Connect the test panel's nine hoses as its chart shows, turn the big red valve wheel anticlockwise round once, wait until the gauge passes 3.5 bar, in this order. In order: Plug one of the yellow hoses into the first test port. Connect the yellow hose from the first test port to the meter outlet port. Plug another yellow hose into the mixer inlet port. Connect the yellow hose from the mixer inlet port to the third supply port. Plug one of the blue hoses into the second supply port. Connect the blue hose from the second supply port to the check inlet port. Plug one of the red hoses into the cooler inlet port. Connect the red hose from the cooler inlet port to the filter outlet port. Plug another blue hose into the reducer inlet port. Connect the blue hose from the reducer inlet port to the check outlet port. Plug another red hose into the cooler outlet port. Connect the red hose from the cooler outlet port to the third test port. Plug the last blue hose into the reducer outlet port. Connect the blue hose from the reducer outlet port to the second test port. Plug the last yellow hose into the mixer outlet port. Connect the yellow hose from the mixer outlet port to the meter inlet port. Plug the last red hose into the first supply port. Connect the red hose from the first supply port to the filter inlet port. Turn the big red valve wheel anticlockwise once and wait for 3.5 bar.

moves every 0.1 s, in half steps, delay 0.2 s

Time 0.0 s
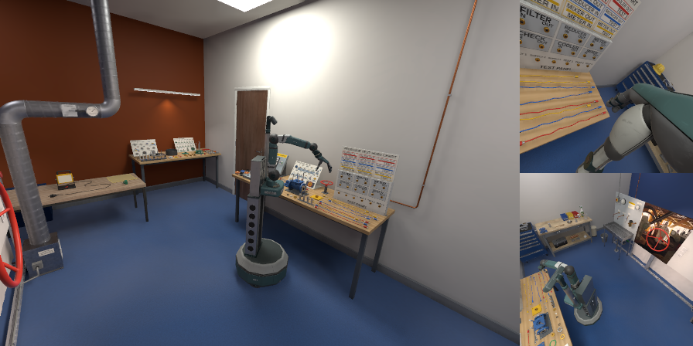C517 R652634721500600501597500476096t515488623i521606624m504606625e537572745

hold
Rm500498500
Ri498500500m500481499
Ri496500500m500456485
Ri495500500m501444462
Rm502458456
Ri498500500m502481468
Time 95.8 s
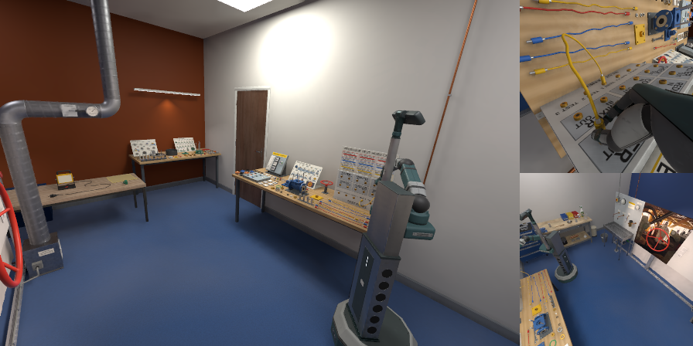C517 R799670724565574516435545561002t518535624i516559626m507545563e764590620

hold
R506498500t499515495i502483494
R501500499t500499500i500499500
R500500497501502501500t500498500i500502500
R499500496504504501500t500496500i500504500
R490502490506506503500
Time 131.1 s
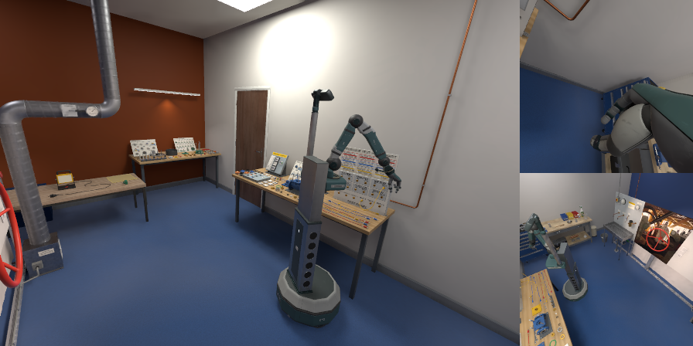C517 R755640622495597475600507507013t515527624i515567626m507544574e672520645

R499498501 B476499561
B473498567
B472498572
R499500501 B472498572
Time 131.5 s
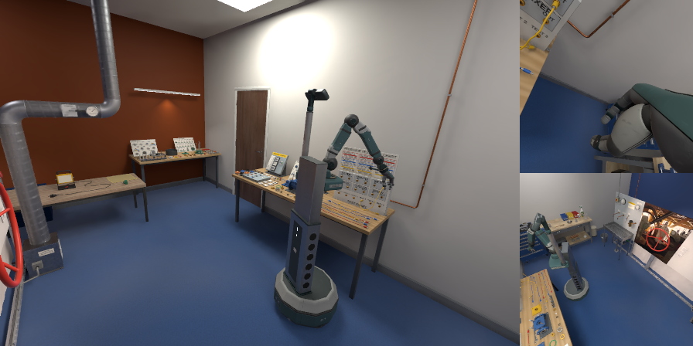C517 R749639640500597474597507523013t515527624i515567626m507544574e661520650

R501502501500500500500 B473498570
B475498565
B477499556
B481499545
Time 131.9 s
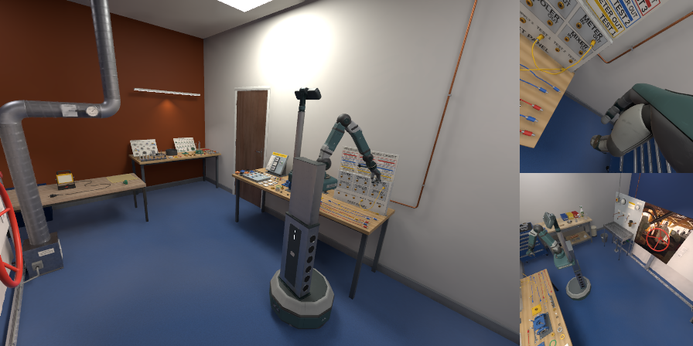C517 R736639662505597475590506544013t515527624i515567626m507544574e650520652

R501500499 B487499534
B493500520
B499500509
R503500500 B507500511
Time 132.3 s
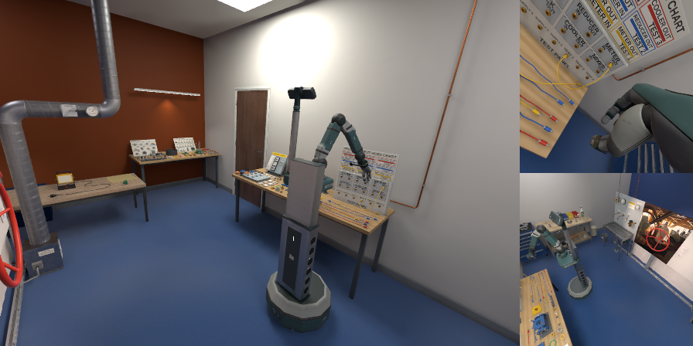C517 R727639672508597476584506554013t515527624i515567626m507544574e644520652

B517500524
R501502504 B527501540
B536501553
B543502562
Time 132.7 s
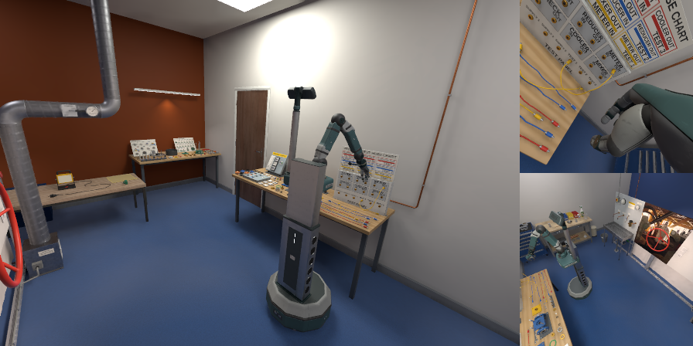C517 R727639679509597476581506558013t515527624i515567626m507544574e645520656

R501500501 B547503569
B549503572
B550503571
R499500501 B548503569
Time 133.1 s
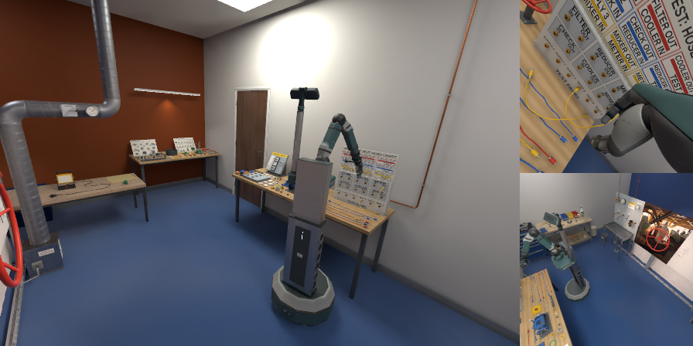C517 R730639714513597478569506572013t515527624i515567626m507544574e653520676

B543503564
B537502554
B529501541
R500498497 B520501528
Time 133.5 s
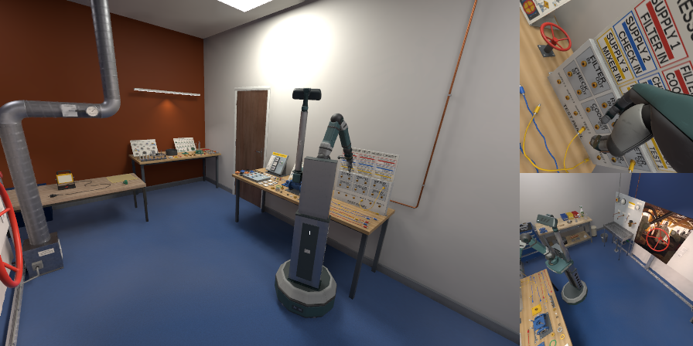C517 R725640754518597482553507585013t515527624i515567626m507544574e657520700

B510500514
R500498494
hold
hold
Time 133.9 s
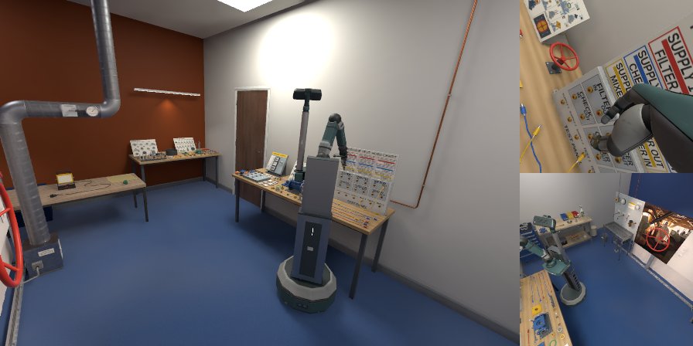C517 R720639771519597483545507589013t515527624i515567626m507544574e657520711

hold
R501512501504506501500
R499526499509512503500
R500544497513520507500
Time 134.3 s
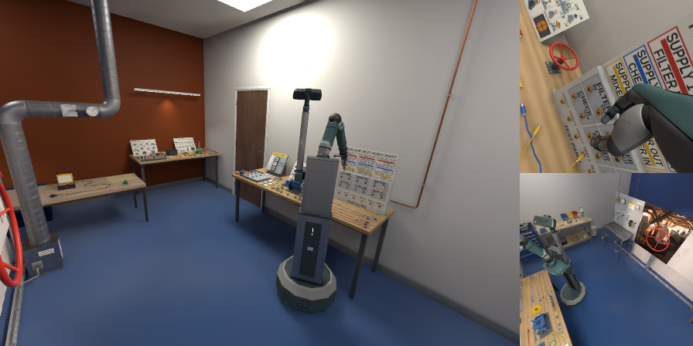C517 R720640770519597484545506589013t515527624i515567626m507544574e658520712

R501560499519528510500
R500576500523534511500
R500588497529540514500
R497596494531544514500
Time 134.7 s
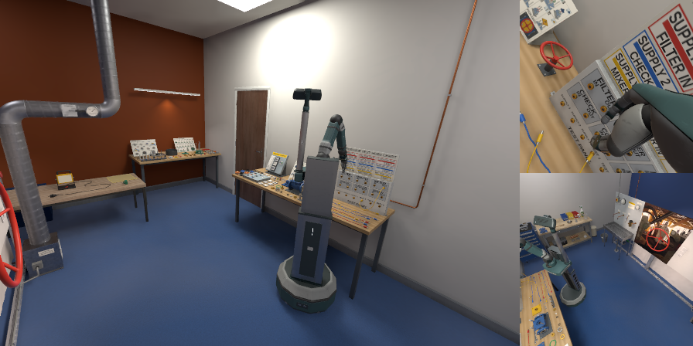C517 R720651770511599492560500580013t515527624i515567626m507544574e666525719

R497600494534544514500
R499602496534542514500
R499604496536542515500
R497604494537542516500
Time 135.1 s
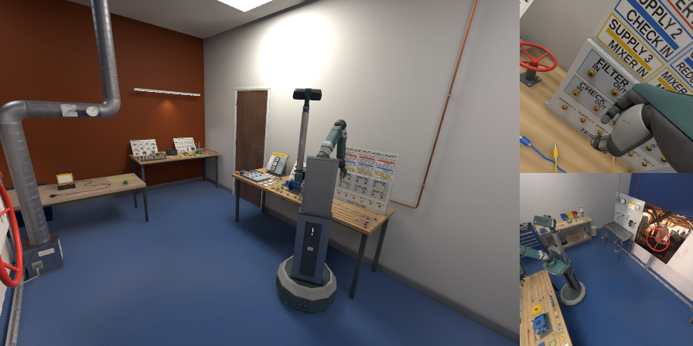C517 R719669770502599511581492559013t515527624i515567626m507544574e678535728

R497604494537540516500
R497604494537540516500
R496606493537538516500
R496606493536534515500
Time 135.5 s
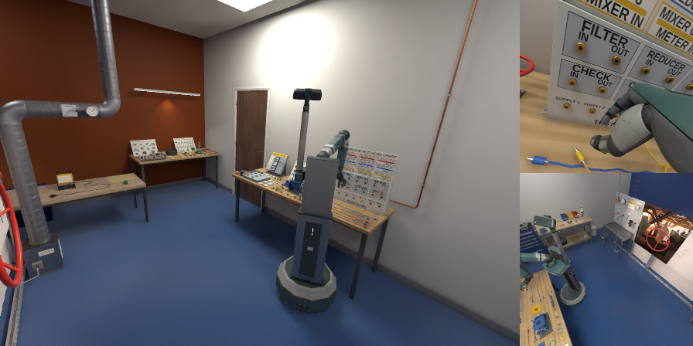C517 R718691771497593537595492529013t515527624i515567626m507544574e694558741

R497602494531528514500
R499586496519518510500
R500570497509508503500
R503550497
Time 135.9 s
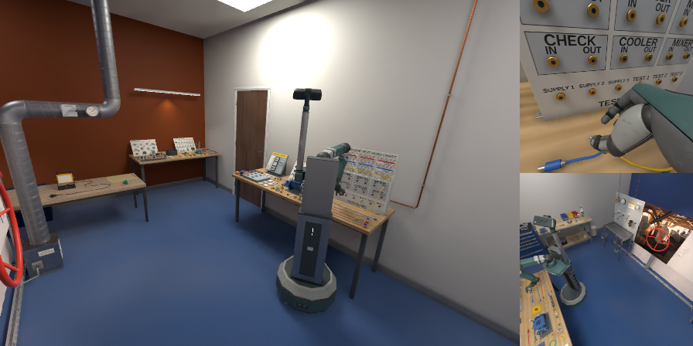C517 R717714771499579561600500502013t515527624i515567626m507544574e703588747

R503532497500502500500
R500514497
hold
R500500500
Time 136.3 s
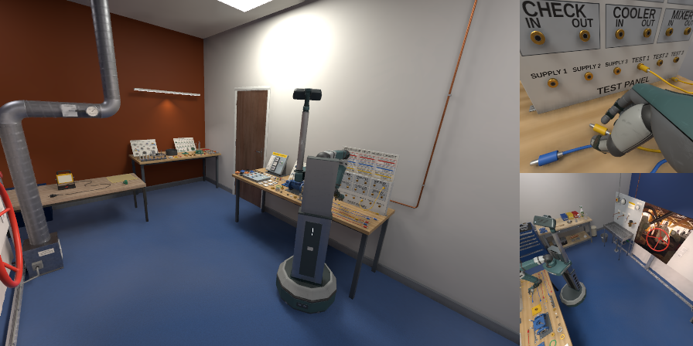C517 R717725771500577564600502498013t515527624i515567626m507544574e704601748

hold
hold
R500500500500500500500
R504504501t500503499i500496499
R511510503t501509498i501490497m500500498
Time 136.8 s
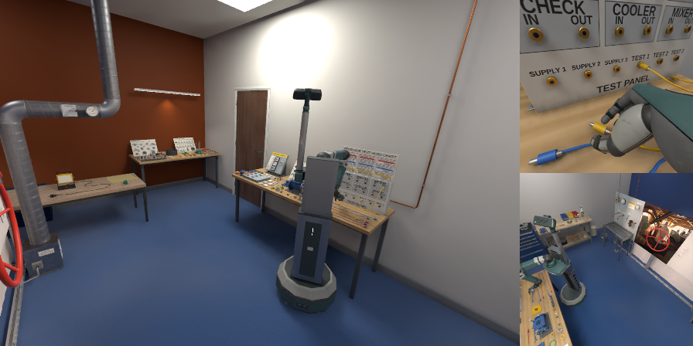C517 R717726771500577564600502498013t515527624i515567626m507544574e704601748

R520518505500502500500t500504499i500495499m499500500
R526526508500504500500t501509498i501491498m500500498
R528528508t501513496i502488496m500500497
R523528505500502500500t499496501i499505501m500500501
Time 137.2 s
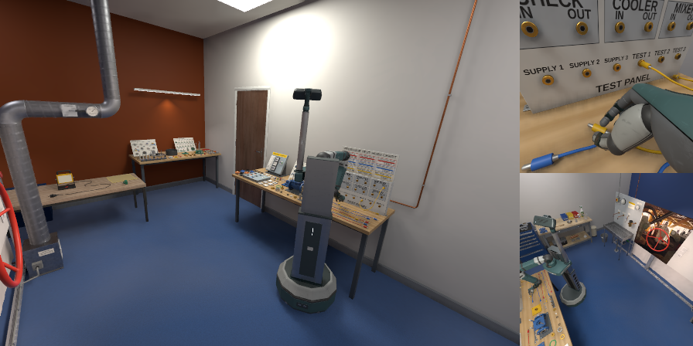C517 R720729772500577564600502497004t516533623i516560624m506543573e704603747

R516524504500502500500
R508518500t499490503
R510512498500502500500
R517508497500504500500
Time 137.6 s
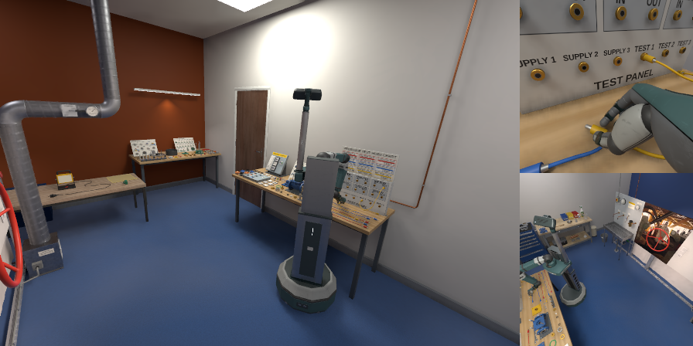C517 R724735773501577564600502496006t515532623i515562625m506543573e705608746

R518504495
R511504497
R504504499
R500506500
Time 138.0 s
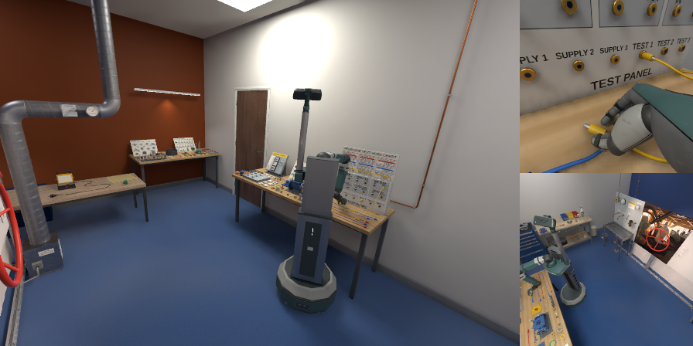C517 R728736773502577564600502494010t515529624i515564625m506544574e706610745

hold
hold
Rt500505500i500496500
hold
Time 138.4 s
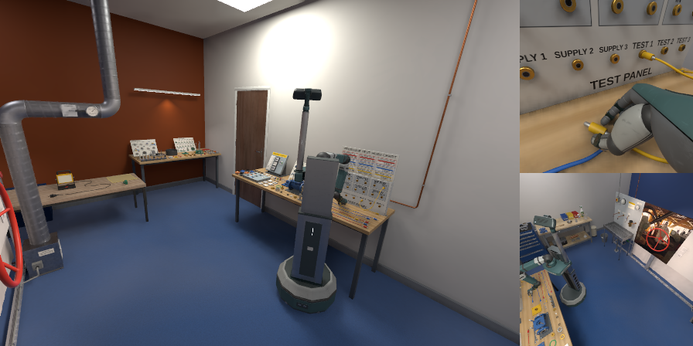C517 R728737773503577564600502494009t515529624i515564625m506544574e706611744

Rt500505500
Ri500495500
Rt500503499i501496499
Rt501511496i502489496m500500498
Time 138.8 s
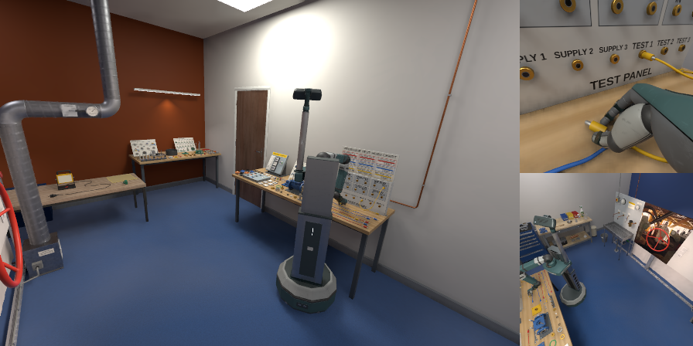C517 R728737773503577564600502494005t516533625i515562626m506543574e706611744

Rt501518493i503483493m500500497
Rt501519493i503482493m500500497
Rm500500497
Rm500500497
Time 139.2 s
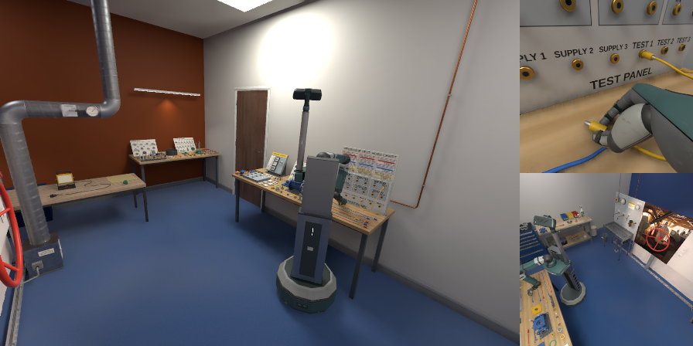C517 R728737773503577564600502494002t516535624i516560625m506544572e706611744

R500500500m500500497
Rm500500497
Rt501515495i502486495m500500497
Rt500509497i500491497m500500497
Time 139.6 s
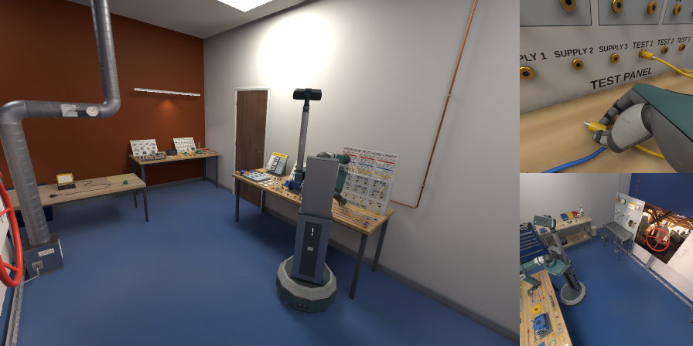C517 R728737773502577564600502494002t516535624i517560625m506544568e706611744

R500496500t500507498i500493498m500500497
R500494500m500500497
R500486500m500501498
R500474500
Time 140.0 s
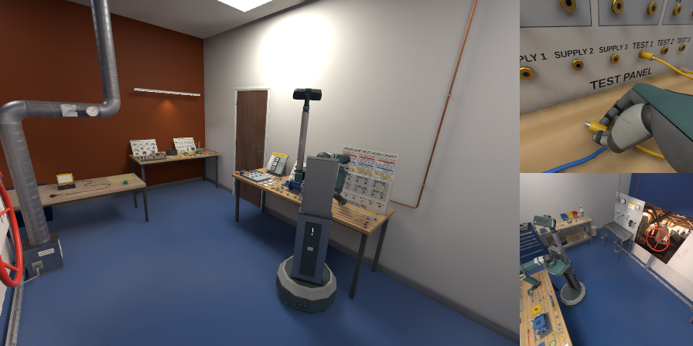C517 R728737773502577564600502494003t515534624i516560625m506544565e706610744

R500466500
R500462500
R500470500
hold
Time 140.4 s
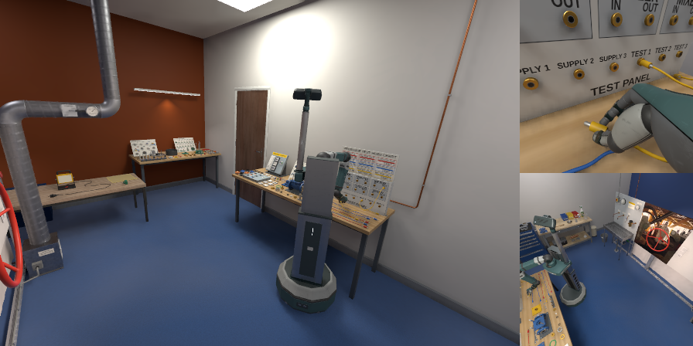C517 R728731772503577564600502494003t515534624i516560625m507545563e706605745

hold
hold
hold
R497488503
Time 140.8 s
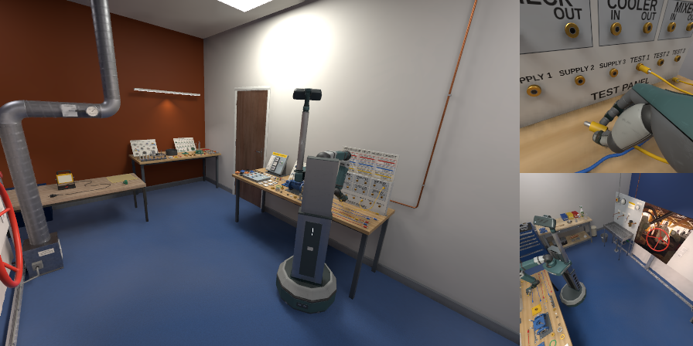C517 R728728772503577564600502494003t515534624i516560625m507545563e706602745

R493474504
R487462507501498501500t502507498i501493498
R485452510
R483440512500496503500
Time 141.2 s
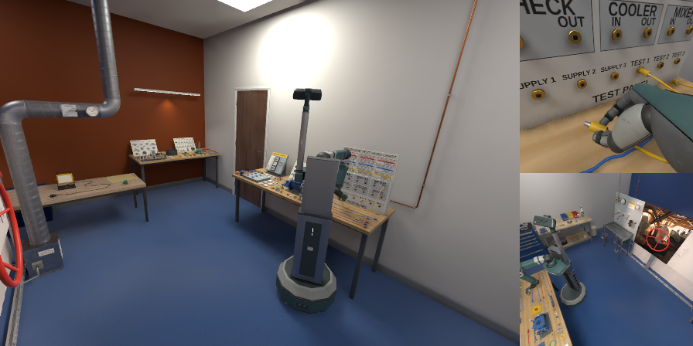C517 R727724773502577564600502494003t515534624i516560625m507545563e706599745

R482434513500496503500
R480430514500496503500
R478432515500494503500t501508498i501492498
R478432517500494503500t501507498
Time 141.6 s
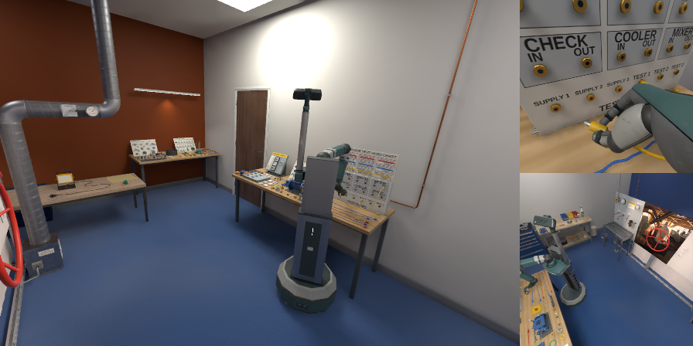C517 R723711775499576564600504497003t516534624i516560625m507545563e703586746

R478432517500494503500t501509497i501491497
R478430517t501507498i500493497
R479430519500496503500i500494498
R479432519500494503500t502506498i501494498
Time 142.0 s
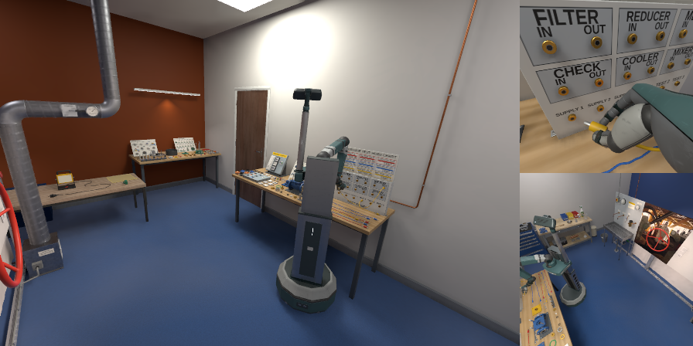C517 R718694779495577564600506501003t516534624i516560625m507545563e695566746

R478432520500494503500
R478432520500494503500
R478432520500494503500t499504499
R478434520500494503500t498502500i500498500
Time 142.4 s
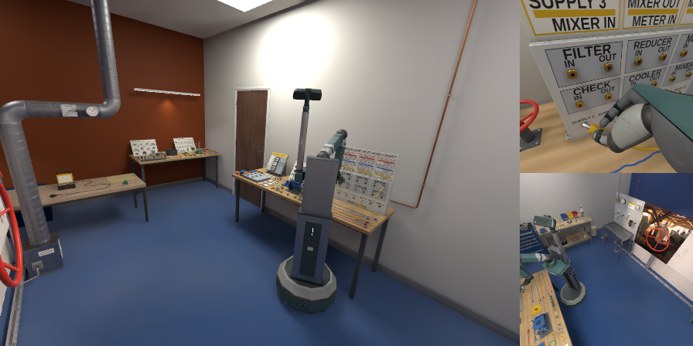C517 R713679783491576564600508505000t517539622i516556624m507545563e686550742

R479436522500496503500t498497502i500502502m500499511
R486458514t499498502
R494486506501498501500t500500502i500500502
Rt500503501i500497501
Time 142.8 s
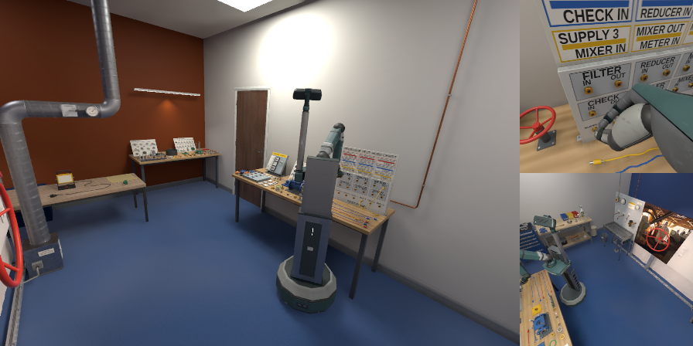C517 R709666786488576564599509508000t515539623i516556625m507543568e678540737

R500502503500500500500t500504500i500495500
Ri500496499
Rt501509497i502490496m500500499
Rt501515495i503485494m500500497
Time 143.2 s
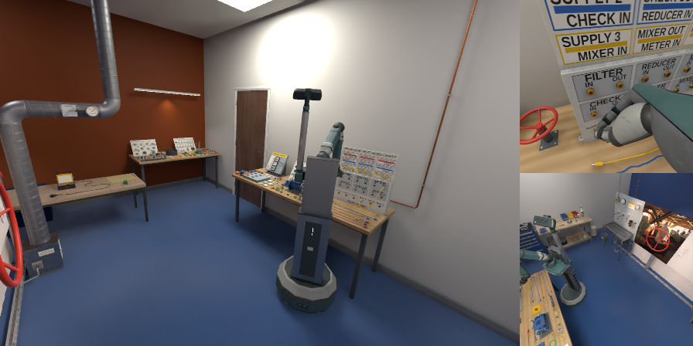C517 R709666786487576564599510508000t515540625i516554626m507544574e677539736

Rt501511496i502489496
Rt500504499i500497499m500500497
Rt500502499m500500497
Ri500497499m500500497
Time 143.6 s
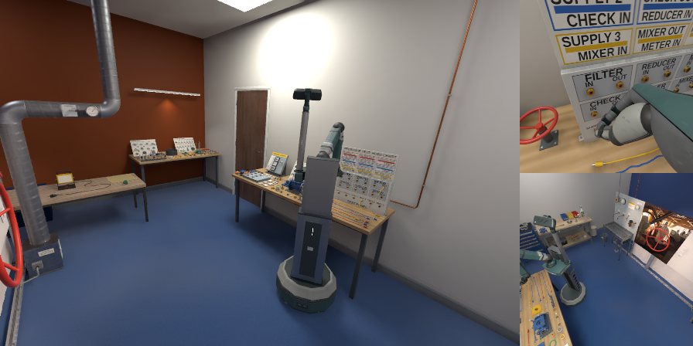C517 R709666787487576564599510508000t515542624i517552625m507544571e677539736

Rm500500497
hold
Rm500500499
Rm500500501
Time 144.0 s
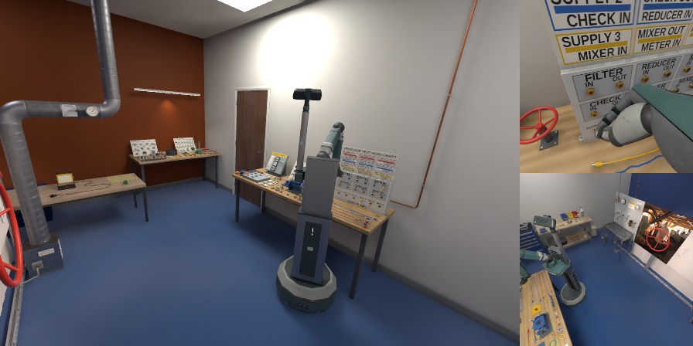C517 R709666786487576564599510508000t515541624i517553626m507544568e677539737

Rm500500501
hold
hold
R489496506500496500500t500502499i500498499
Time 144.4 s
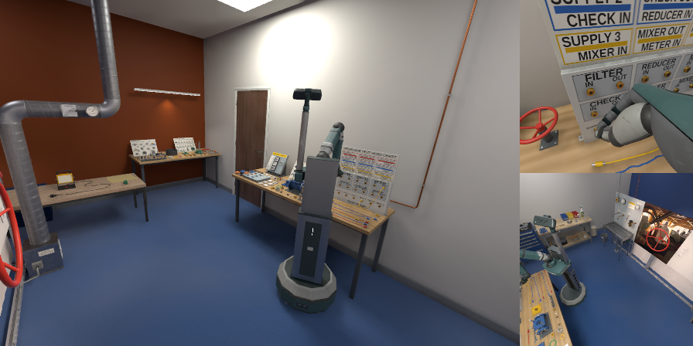C517 R709666786487576564599510508000t515541624i517553626m507544568e677539737

R473492513499492499500t500495499i500505500m500500502
R457488525499486499500t500488500i499512501m500500505
R443484534499482499500t500485500i499515500m500500506
R424480541499476499500i499511500m500499503
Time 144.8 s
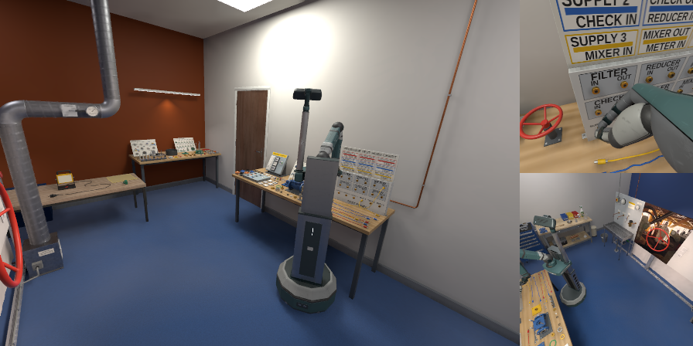C517 R703665789484576562599509514000t515537624i516557626m507544570e674537737

R410476550500472497500t500494500m500500502
R402476555500470497500
R398474557499468499500
R396474558499468499500
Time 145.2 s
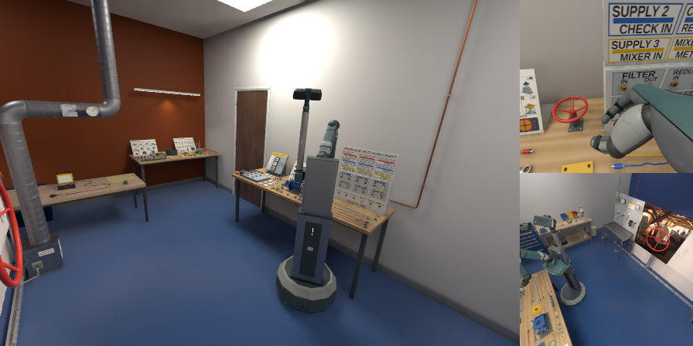C517 R688660797475577558595507530014t515526624i516567625m507543574e666534738

R396474556500468497500t500501500
R392474549500468497500
R388472542500470497500
R386474529500470497500
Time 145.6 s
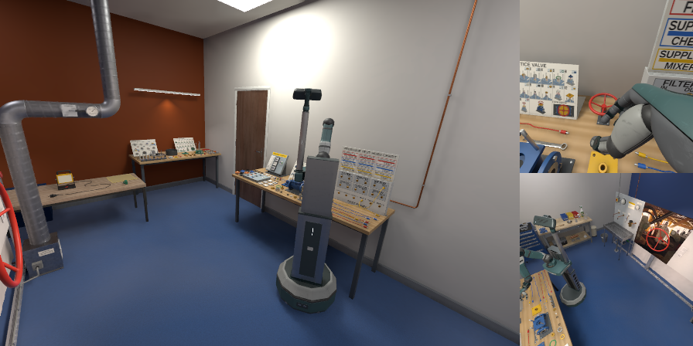C517 R663654810463579549584505554015t515526624i516568626m507544574e652530738

R383474518500470497500
R381474511500470497500
R378474505500470497500
R378474502501470499500
